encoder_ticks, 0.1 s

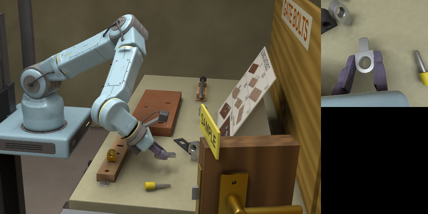R joints 12 58 -59 101 71 100 21, 540 -355 56, 70 22 -68, 30 -95 0, 32. Torso joints 478. Camera 669 -1487 610, -11 93 -34, 99 13 2
2190,2707,1372,3193,2852,3191,2289,32,478

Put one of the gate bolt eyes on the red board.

2109,2682,1330,3224,2776,3166,2305,0,476
